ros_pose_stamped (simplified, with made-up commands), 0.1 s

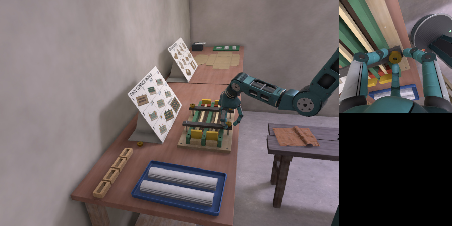R 459 262 90, 0 0 -100, -97 -24 0, 39, tips 0 -28 153, 24 14 152, -24 14 153. Base. Camera -500 626 701, 88 -8 -47, -13 -99 -8
pose: {position: {x: 0.4591, y: 0.2618, z: 0.0900}, orientation: {x: -0.789, y: 0.615, z: -0.001, w: 0.002}}
gripper: {position: 0.0393}
thumb: {thumb_x: 0.0000, thumb_y: -0.0280, thumb_z: 0.1526}
index: {index_x: 0.0244, index_y: 0.0141, index_z: 0.1521}
middle: {middle_x: -0.0240, middle_y: 0.0138, middle_z: 0.1526}
base: {forward: 0.0000, left: 0.0000, turn_left: 0.000}

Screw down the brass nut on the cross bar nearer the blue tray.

pose: {position: {x: 0.4589, y: 0.2613, z: 0.0900}, orientation: {x: -0.788, y: 0.615, z: 0.000, w: 0.001}}
gripper: {position: 0.0392}
thumb: {thumb_x: 0.0000, thumb_y: -0.0266, thumb_z: 0.1526}
index: {index_x: 0.0234, index_y: 0.0138, index_z: 0.1521}
middle: {middle_x: -0.0226, middle_y: 0.0130, middle_z: 0.1526}
